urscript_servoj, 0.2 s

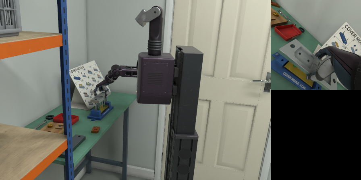R joints -42 62 36 125 48 -63 35, 357 -408 122, 1 1 -100, 97 -25 0, 52, tips 13 6 105, 20 71 106, 5 71 105, -9 35 47, -18 35 42. Torso joints 691. Base. Camera 123 1183 663, 1 -96 -30, -100 -2 4
servoj([-0.7257, 1.0822, 0.6321, 2.1793, 0.8428, -1.0946, 0.6105])
rq_move(91)
set_thumb([0.013, 0.006, 0.105])
set_index([0.020, 0.071, 0.106])
set_middle([0.005, 0.071, 0.105])
set_ring([-0.009, 0.035, 0.047])
set_little([-0.018, 0.035, 0.042])
set_torso([0.691])
set_base([0.000, 0.000, 0.0000])

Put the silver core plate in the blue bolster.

servoj([-0.7170, 1.0762, 0.5985, 2.1677, 0.8199, -1.0734, 0.6142])
rq_move(137)
set_thumb([0.015, 0.039, 0.099])
set_index([0.019, 0.053, 0.104])
set_middle([0.005, 0.055, 0.101])
set_ring([-0.009, 0.036, 0.046])
set_little([-0.018, 0.034, 0.043])
set_base([0.000, 0.000, -0.0002])
